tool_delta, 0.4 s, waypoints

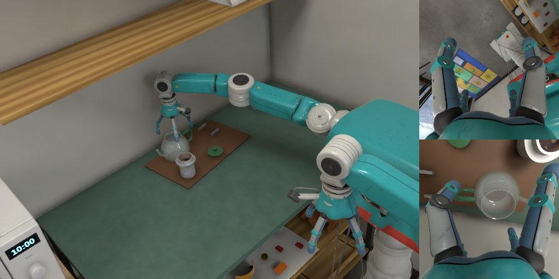R -254 972 1432, 1 100 1, -98 1 -18, 119, tips 0 -66 123, 95 0 110, 0 66 123, -95 0 109. L 190 766 663, 0 100 0, -60 0 80, 126, tips 0 73 123, 73 0 123, 0 -73 123, -73 0 123. Base. Camera 1109, -7 59 81, 99 12 0

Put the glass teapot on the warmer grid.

R498497499500500500501t500500500i502500499m500500500r499500500 L496500499500500500500 B518500503
